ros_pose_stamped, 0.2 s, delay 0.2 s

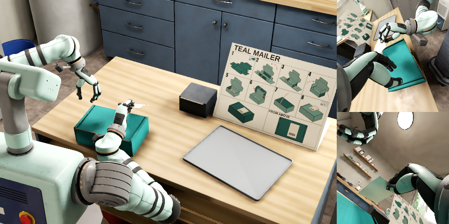R 534 -72 157, 95 -5 -31, 31 -2 95, 0, tips 12 33 104, 17 41 105, 4 43 105. L 513 91 170, -25 14 -96, -24 95 20, 30, tips 13 -18 104, 18 -60 105, 3 -60 105. Base. Camera -663 -680 1178, 73 28 -62, 34 -94 -2
right_pose: {position: {x: 0.5341, y: -0.0718, z: 0.1571}, orientation: {x: 0.587, y: 0.556, z: 0.408, w: 0.424}}
right_gripper: {position: 0.0000}
right_thumb: {thumb_x: 0.0121, thumb_y: 0.0334, thumb_z: 0.1041}
right_index: {index_x: 0.0168, index_y: 0.0406, index_z: 0.1048}
right_middle: {middle_x: 0.0039, middle_y: 0.0434, middle_z: 0.1050}
left_pose: {position: {x: 0.5125, y: 0.0908, z: 0.1704}, orientation: {x: 0.135, y: -0.980, z: -0.089, w: 0.115}}
left_gripper: {position: 0.0297}
left_thumb: {thumb_x: 0.0128, thumb_y: -0.0180, thumb_z: 0.1042}
left_index: {index_x: 0.0176, index_y: -0.0601, index_z: 0.1052}
left_middle: {middle_x: 0.0033, middle_y: -0.0605, middle_z: 0.1049}
base: {forward: 0.0000, left: 0.0000, turn_left: 0.000}

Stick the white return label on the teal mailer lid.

right_pose: {position: {x: 0.4798, y: -0.0185, z: 0.1565}, orientation: {x: 0.562, y: 0.552, z: 0.432, w: 0.439}}
right_gripper: {position: 0.0004}
right_thumb: {thumb_x: 0.0151, thumb_y: 0.0464, thumb_z: 0.0991}
right_index: {index_x: 0.0166, index_y: 0.0354, index_z: 0.1018}
right_middle: {middle_x: 0.0040, middle_y: 0.0400, middle_z: 0.1035}
left_pose: {position: {x: 0.5126, y: 0.0911, z: 0.1699}, orientation: {x: 0.135, y: -0.980, z: -0.089, w: 0.115}}
left_thumb: {thumb_x: 0.0128, thumb_y: -0.0177, thumb_z: 0.1042}
left_index: {index_x: 0.0176, index_y: -0.0596, index_z: 0.1052}
left_middle: {middle_x: 0.0032, middle_y: -0.0598, middle_z: 0.1050}
